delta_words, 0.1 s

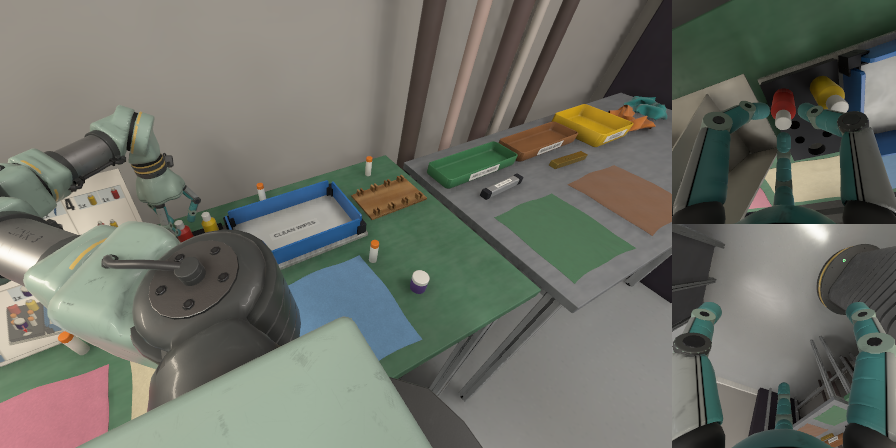R 467 277 -441, 0 100 0, -47 0 88, 142, tips 0 -82 147, 71 41 147, -71 41 147. L -377 517 523, 0 100 0, 78 0 63, 38, tips 0 27 146, 24 -14 146, -23 -14 146. Base. Head 62 45. Camera 617, 0 71 71, 100 0 0

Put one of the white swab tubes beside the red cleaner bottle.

R right 0 tipaway 0 L up 7 open 1t500500500i500500500m500500500 B500500500
